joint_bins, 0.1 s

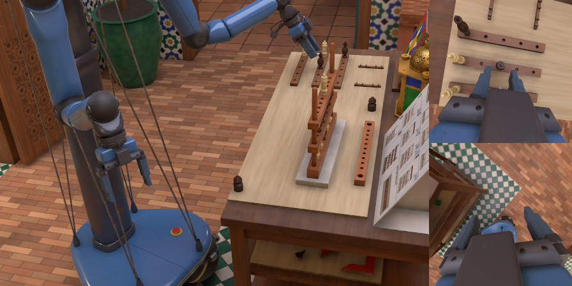R joints 23 -4 127 0 -106 0, 417 -358 967, 27 -11 -96, -39 -92 0, 94. L joints 53 15 93 18 -82 -34, 461 600 937, 50 15 -85, 29 -96 0, 39. Torso joints 741. Base. Camera 1334 -1190 1890, -50 66 -55, 83 56 -8

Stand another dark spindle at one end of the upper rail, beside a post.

128 128 128 128 128 128 255 128 129 125 128 130 128 106 128 128 128 128
